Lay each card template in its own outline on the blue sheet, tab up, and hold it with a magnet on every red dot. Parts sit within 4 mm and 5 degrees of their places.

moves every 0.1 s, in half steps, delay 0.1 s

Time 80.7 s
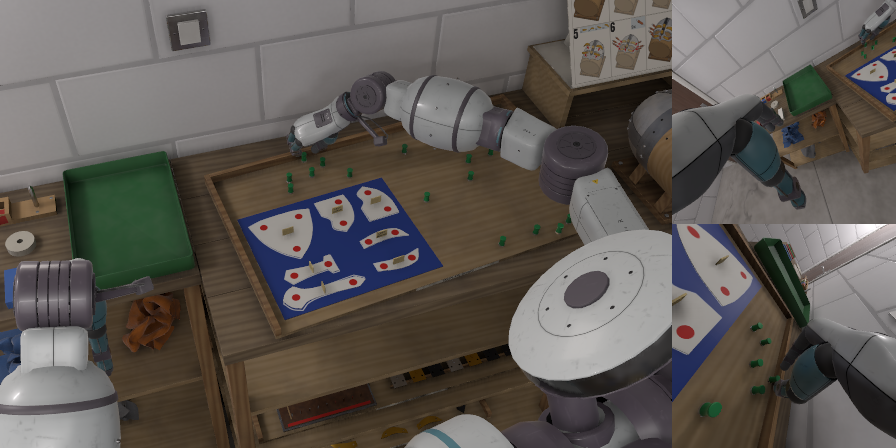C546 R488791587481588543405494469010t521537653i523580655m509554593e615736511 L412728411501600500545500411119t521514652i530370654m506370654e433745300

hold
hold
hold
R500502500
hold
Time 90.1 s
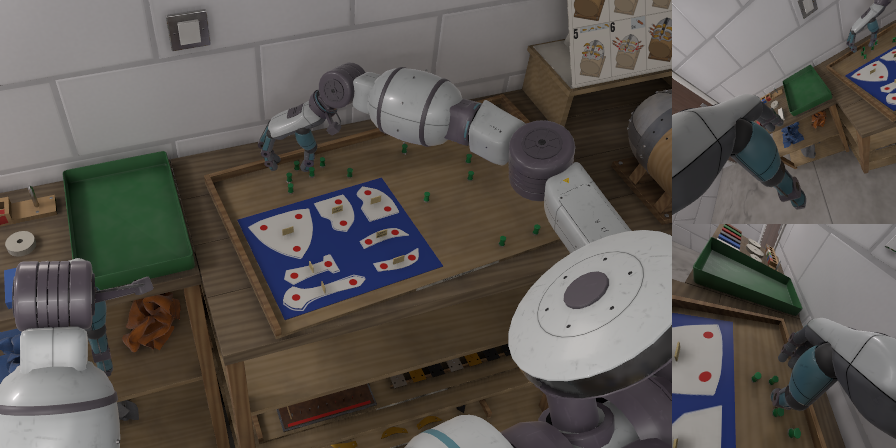C546 R479788572498600501402498520048t521524653i534592655m509591655e598728506 L412728411501600500545500411119t521514652i530370654m506370654e433745300

Rt500510500i500494500m500495500
Rt500503500i500494500m500495500
R500500500t500504500
Rt500501499i500498499m500498499
Rt500501500i500499500m500499500
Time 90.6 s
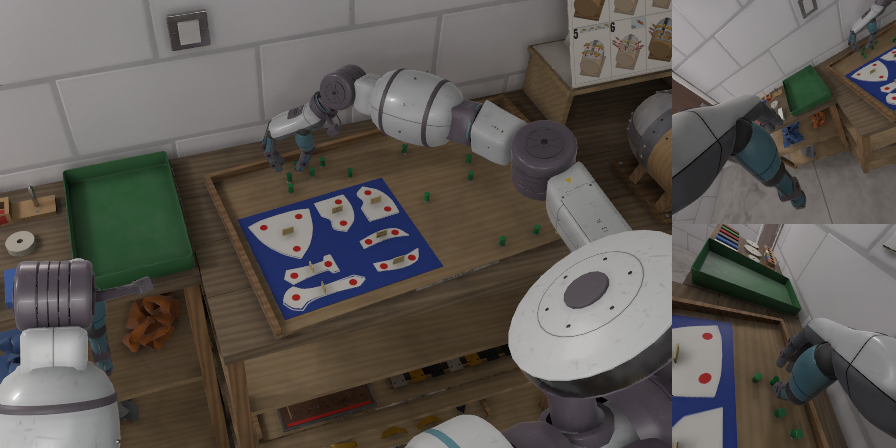C546 R478789572497600501402497521026t521534653i534580655m509580655e599728507 L412728411501600500545500411119t521514652i530370654m506370654e433745300

hold
Rt500502500i500499500
Rt500501500i499500500
Rt500502500i500501500
Rt500501500i500501500
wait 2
R501512498t500503500i500497500m500497500
R501522498t500505500i500495500m500495500
R501530498i500495500m500495500
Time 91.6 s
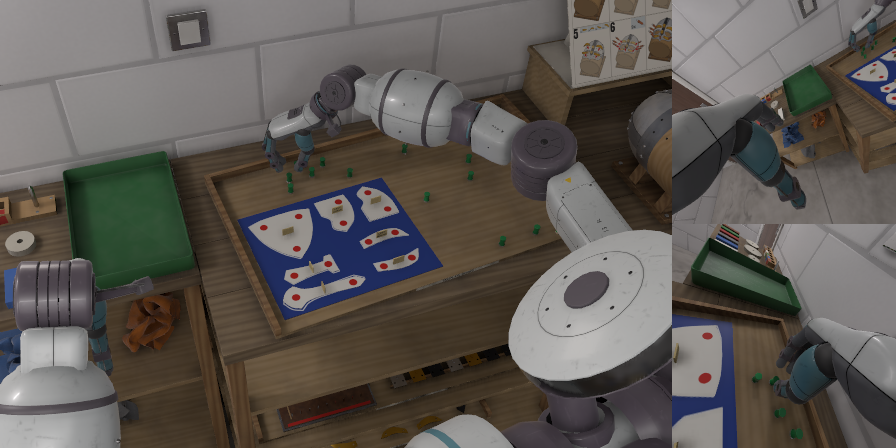C546 R478789572497600501402497521021t522537653i534579655m509579655e599728507 L412728411501600500545500411119t521514652i530370654m506370654e433745300

R500526500t500505500i500495500m500495500
R500520500t500504500i500495500m500495500
R500510500t500504500i500495500m500495500
R500504500t500504500i500494500m500495500
Rt499500500i500494500m500495500
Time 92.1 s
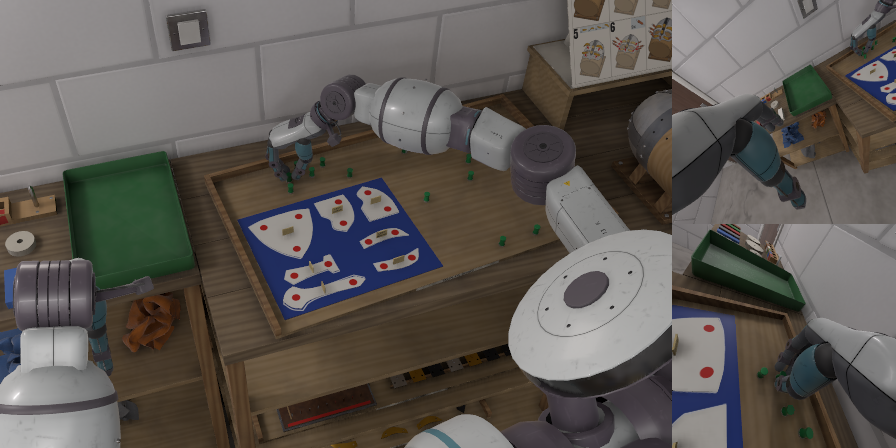C546 R479795572497600501402497521006t522544653i534571655m509571655e599732507 L412728411501600500545500411119t521514652i530370654m506370654e433745300

Rt500502499i500499499m500499499
Rt500502499
hold
hold
hold
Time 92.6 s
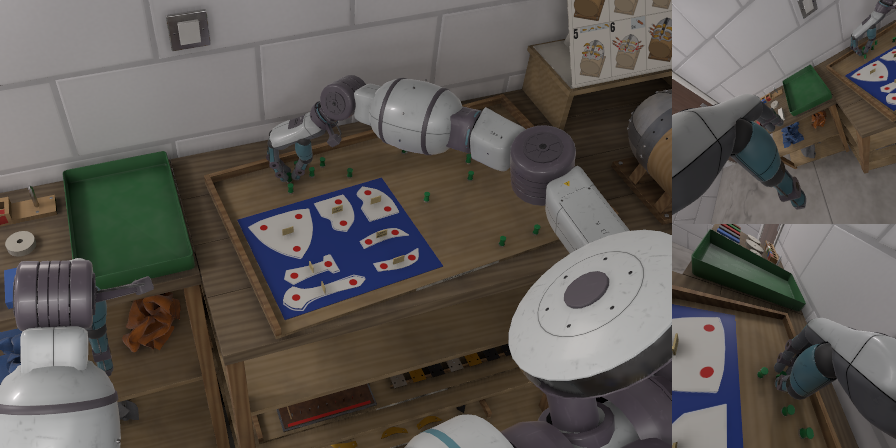C546 R479795572497600501402497521005t522545653i534569654m509569654e599732507 L412728411501600500545500411119t521514652i530370654m506370654e433745300

R500478500
R500454493e507468498
R504436465e529444502
R506438432e549430505
R507458405e560432503
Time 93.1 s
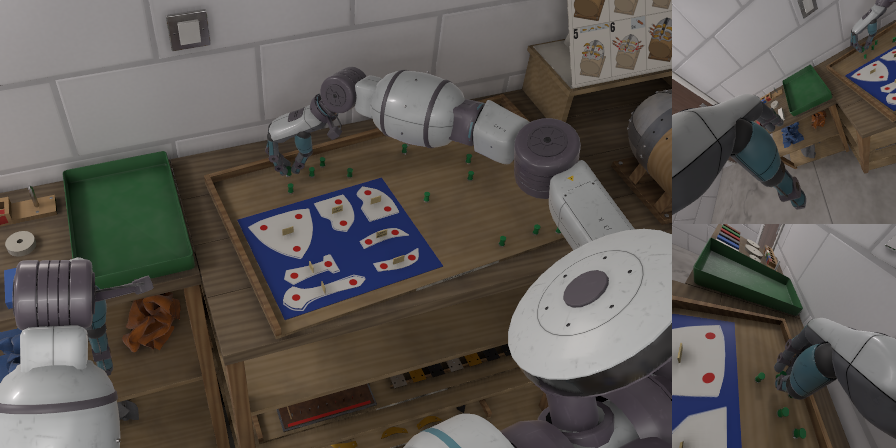C546 R479788569497600501402497521005t522545653i534570654m509570654e602726507 L412728411501600500545500411119t521514652i530370654m506370654e433745300

R509484392e560438500
R509496386e550442497
R510502384e540444493
R508502383e528438486
R508500383e519436482
